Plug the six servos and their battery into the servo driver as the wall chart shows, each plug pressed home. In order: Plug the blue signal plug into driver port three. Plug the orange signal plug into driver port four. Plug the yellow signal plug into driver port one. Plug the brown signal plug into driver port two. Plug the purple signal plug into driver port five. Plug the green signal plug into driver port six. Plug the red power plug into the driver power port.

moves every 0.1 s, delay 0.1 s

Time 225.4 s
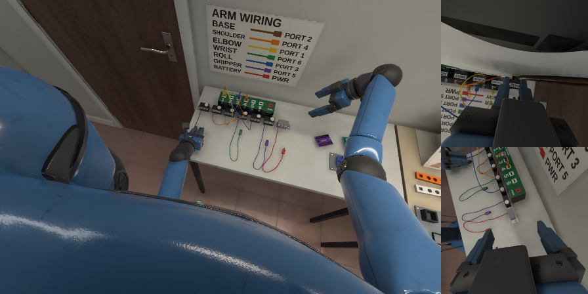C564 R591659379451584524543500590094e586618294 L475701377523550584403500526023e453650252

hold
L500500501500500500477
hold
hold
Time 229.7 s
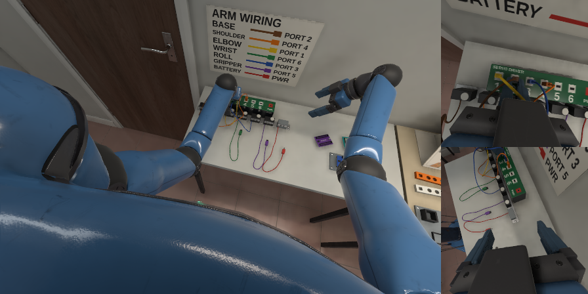C563 R591658380451584524543500590094e586618295 L512687414513586549597500475012e473642312

L500510500
hold
L500507500
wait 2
L500504500
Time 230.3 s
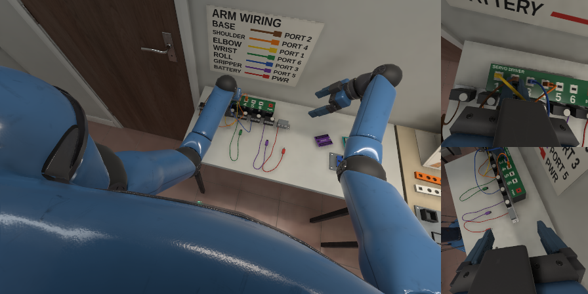C563 R591658380451584524543500590094e586618295 L512688414513586550597500475012e473642312

L500501500498500500515
L500500500498500500511
hold
hold
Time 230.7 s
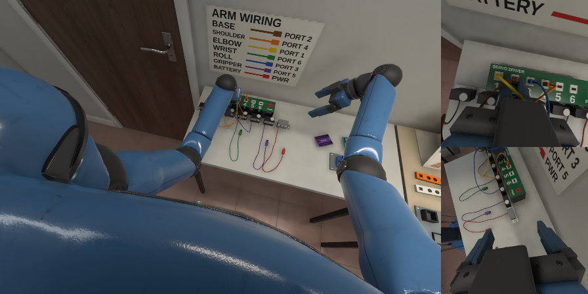C564 R591659379451584523543500590094e585618294 L512688413512587548597500475027e473642311

hold
hold
hold
hold
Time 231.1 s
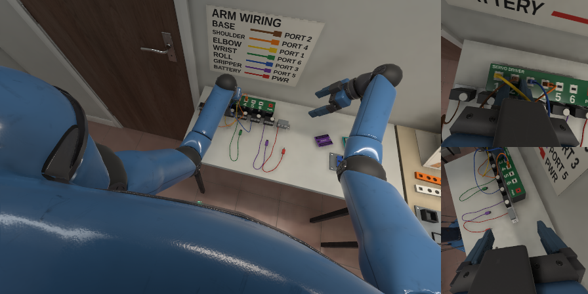C564 R591658379451584524543500590094e586618294 L512688413513587548597500475023e473642312

hold
hold
L499495496
L497489490
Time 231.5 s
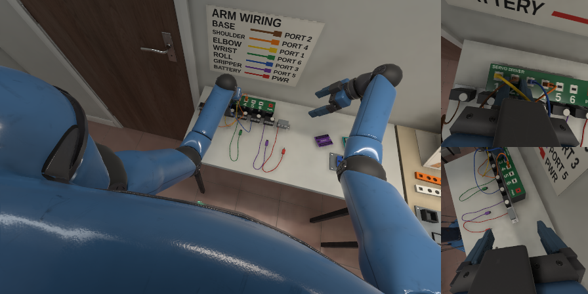C564 R591659379451584524543500590094e585618294 L512687412513587548597500475023e472642311

L494478477
L490470462501502501500
L486472449504510505500
L484480441507520511500
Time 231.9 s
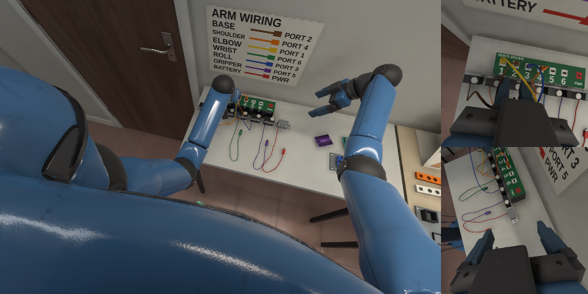C564 R591659379451584523543500590094e585618294 L508676397513586550595504469023e467648298

L484490439510531518500
L486497442514540524500
L490500446516544528500
L496501450517544530500
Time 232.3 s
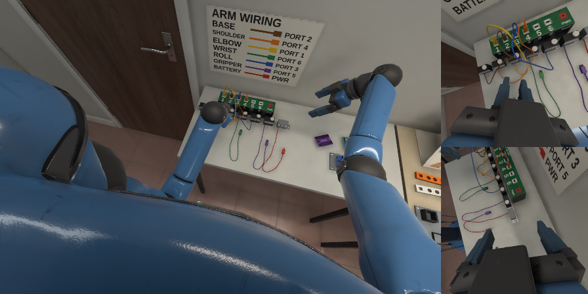C564 R591658379451584524543500590094e586618294 L502673372515580558557541429023e455653272

L510502460517542531500
L526503471518541532500
L542508479518540533500
L552515484518538534500
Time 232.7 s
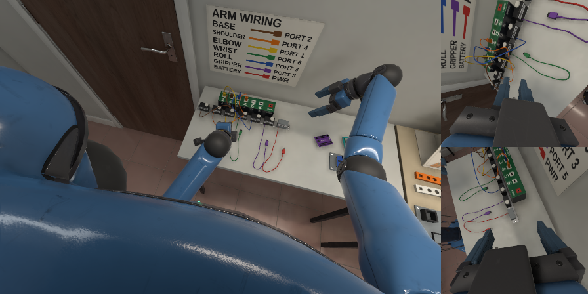C563 R591658379451584524543500590094e586618294 L513675358518571568481571432023e446652263

L558521485519537535500
L559525485519536536500
L555527485519534538500
L548527486520533539500
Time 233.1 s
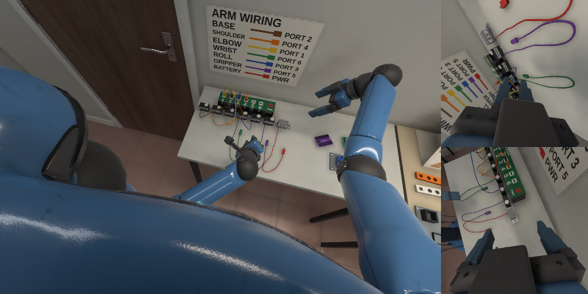C564 R591659379451584524543500590094e585618294 L540687350521559578413547488023e453653271

L536522490519531538500
L524516494518527535500
L513510497512518524500
L505505499506509513500
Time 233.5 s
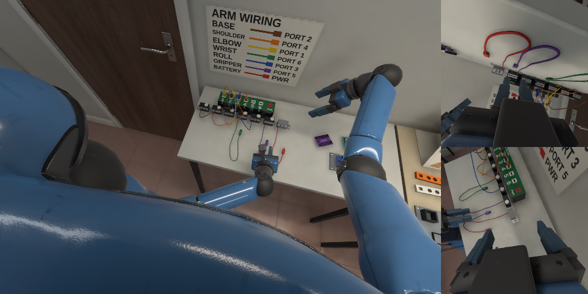C564 R591659379451584524543500590094e585618294 L549693348524551583403505525023e460652274

L501501500503504505500
hold
hold
hold
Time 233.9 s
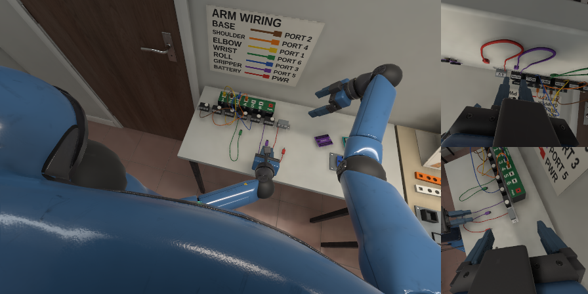C564 R591659379451584524543500590094e586618294 L550693348525550583404500528023e460652274

L501501503
L502504508
L504508517
L506513525
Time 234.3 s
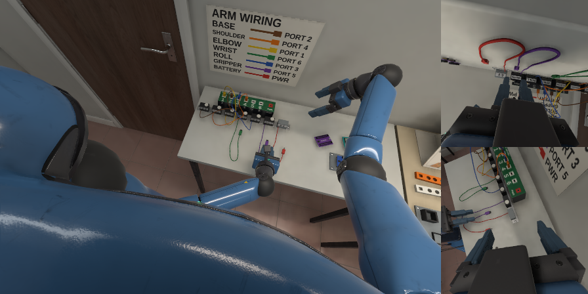C564 R591658379451584524543500590094e586618294 L551695352525550583404500528023e463652275

L506515526
L504514520
L502509511
L501504504
